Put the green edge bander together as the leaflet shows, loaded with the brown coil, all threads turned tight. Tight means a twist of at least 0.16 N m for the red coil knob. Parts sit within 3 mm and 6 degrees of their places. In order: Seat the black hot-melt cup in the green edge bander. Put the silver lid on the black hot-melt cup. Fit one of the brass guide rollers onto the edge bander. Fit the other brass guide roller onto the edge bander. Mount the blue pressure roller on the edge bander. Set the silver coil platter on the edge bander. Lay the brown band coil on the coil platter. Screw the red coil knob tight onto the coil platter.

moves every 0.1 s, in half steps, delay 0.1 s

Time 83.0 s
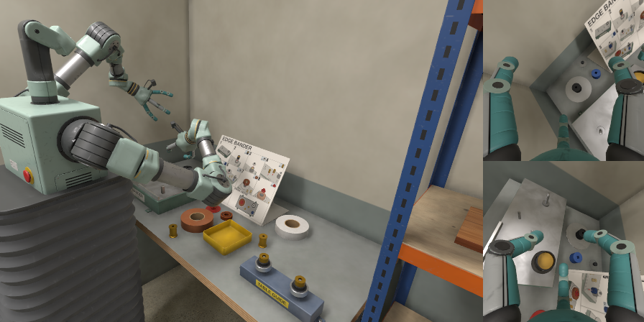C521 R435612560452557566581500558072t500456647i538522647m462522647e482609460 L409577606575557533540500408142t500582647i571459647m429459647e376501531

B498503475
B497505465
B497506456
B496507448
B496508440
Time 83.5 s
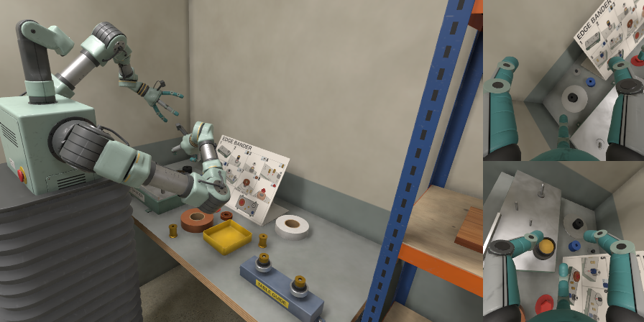C521 R446612550461557572588500548072t500456647i538522647m462522647e480609445 L427576599579557523528500404142t500582647i571459647m429459647e384501529

B495510433
B495511426
B495511421
B495512417
B495512415
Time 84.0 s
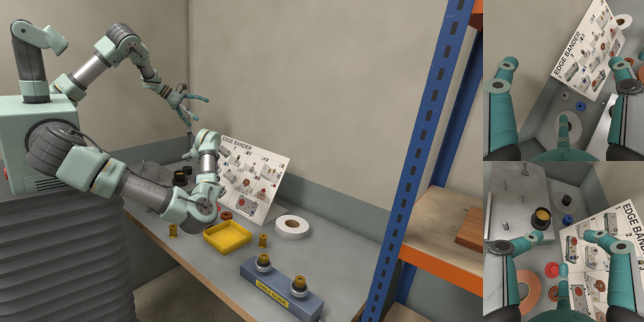C521 R465612526481557580597500523072t500456647i538522647m462522647e470609417 L459577579582557502502500400142t500582647i571459647m429459647e399501522

B494512413
B494512413
B494512414
B495512416
B495512419
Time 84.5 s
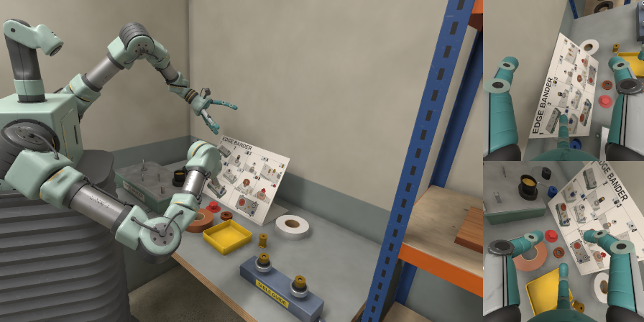C521 R477612494506557582600500493072t500456647i538522647m462522647e450609387 L487576546579557477472500404142t500582647i571459647m429459647e413501510

B495511423
B495510429
B495509436
B496508443
B497507451
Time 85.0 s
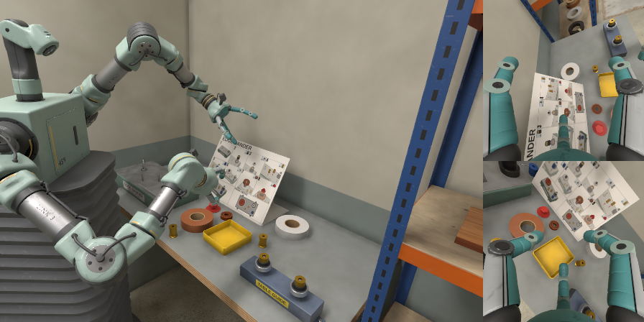C521 R480612466525557578595500469072t500456647i538522647m462522647e428609370 L503577514571557459450500414142t500582647i571459647m429459647e422501497

B497506460
B498504470
R498498502 B499502480
B499501490
hold
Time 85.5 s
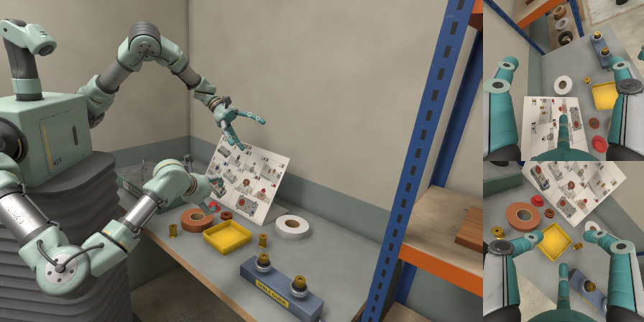C521 R480612455533557575592500460072t500456647i538522647m462522647e418609364 L507577501567557452442500419142t500582647i571459647m429459647e424501491

hold
hold
hold
hold
L495498507500504502500t500498500i498501500m502501500
L490500516503508504500t500490500i491505500m509505500e515512508
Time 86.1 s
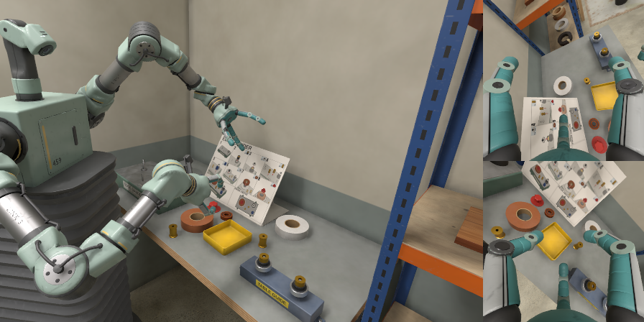C521 R480612455533557575592500460072t500456647i538522647m462522647e418609364 L506577501567557452442500419142t500582647i571459647m429459647e424501491

L486500530505514505500t500488500i490506500m510506500e523518517
L482504543507520507500t500489500i490506500m510506500e526520526
L478506556510528511500t500493500i491505500m509505500e532526540
L474508567512534512500t500494500i490506500m510506500e536528551
L469508577516540514500t500495500i490505500m510505500e539532559
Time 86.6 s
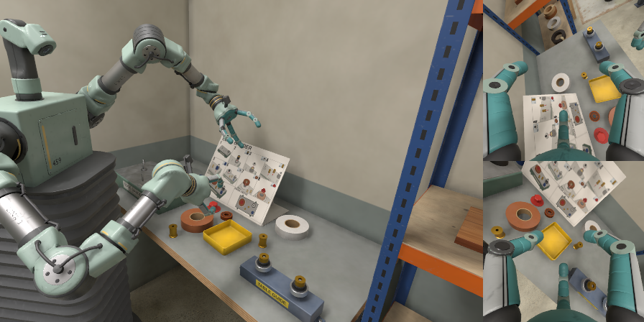C521 R480612455533557575592500460072t500456647i538522647m462522647e418609364 L503578508557562446432500427116t500567647i557467647m443467647e429504497

L466508582518542511500t500494500i490505500m510505500e539536561
L464510584518544511500t500493500i490506500m510506500e536536565
L464510584518542511500t500492500i490506500m510506500
L464510582520542511500t500492500i490506500m510506500
L466510582522542509500t500492500i490506500m510506500
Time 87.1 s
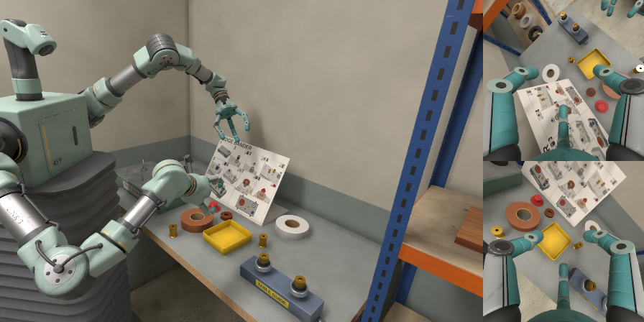C521 R480612455533557575592500460072t500456647i538522647m462522647e418609364 L496580525534573441413501451086t500556647i542476647m458476647e435510511

L466508582521544507500t500492500i490506500m510506500
L466508582521544507500t500492500i489506500m511506500
L466508582523544505500t500489500i489506500m511506500
L463510580523544505500t500488500i495503500m505503500
L463510580523544503500t500488500i495503500m505503500
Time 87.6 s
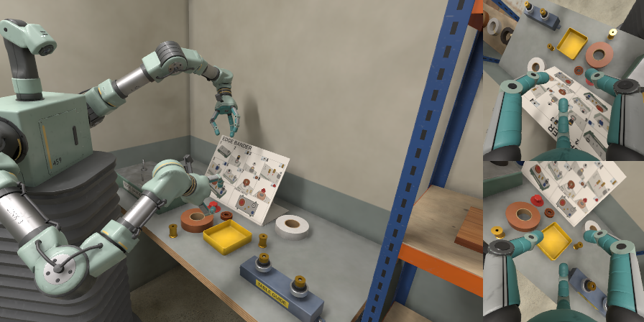C521 R480612455533557575592500460072t500456647i538522647m462522647e418609364 L489583542512583446402501480053t500542647i527484647m473484647e438515523

L463510578522542501500t500487500
L465510578522542499500t500495498i492505497m508505497
L463510578524542498500t500483493i477514488m523514488
L463510578524544496500t500495498i496503498m504503498
L463510578523544494500t500486496i488507494m512507494
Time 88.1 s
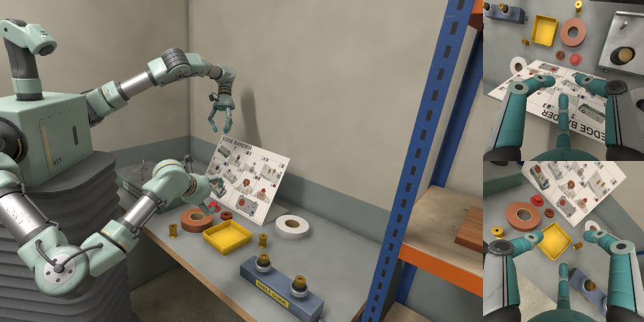C521 R480612455533557575592500460072t500456647i538522647m462522647e418609364 L482586559497591459401502511017t500523643i512494641m488493641e440521529

L463508578521544493500t500505504i513492506m487492506
L463510578521544493500e507522519
L461508579521544493500
L461510579521544491500
L461510579521542489500
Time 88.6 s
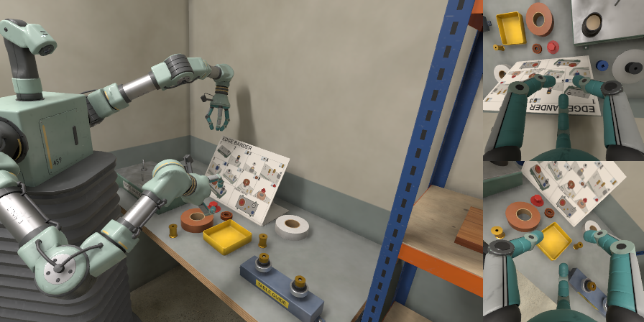C521 R480612455533557575592500460072t500456647i538522647m462522647e418608364 L475589576491596475409503542035t500526647i522487646m478487646e441524532

L461510579520542487500
L461510579520544487500
L461510579518544485500
L461516579518544483500
L461526577516542484500
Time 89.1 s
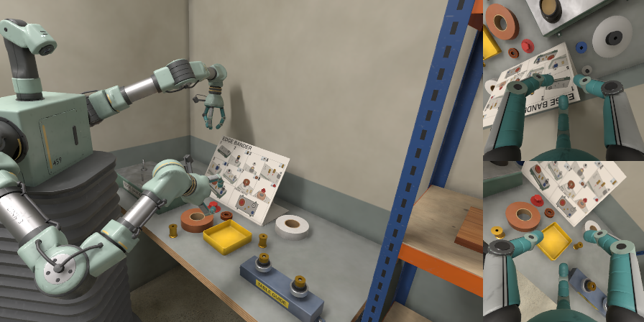C521 R480612455533557575592500460072t500456647i538522647m462522647e418609364 L467592593495599490426503568037t500526647i523487647m477487647e442529535

L464554570514540484500
L468584559512534486500e512556527
L475610548508528489500
L479624537507522491500
L481628533507518493500
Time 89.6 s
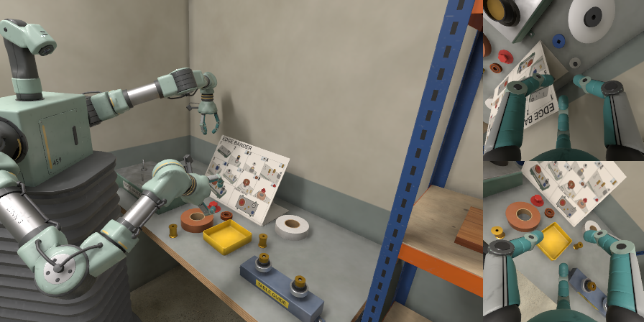C521 R480612455533557575592500460072t500456647i538522647m462522647e418609364 L462607607504600498446504584037t500526647i523487647m477487647e444540541

L482630529505518491500
L480628529505516491500
L484628529505516491500
L498626529505514493500
L518620526503514493500
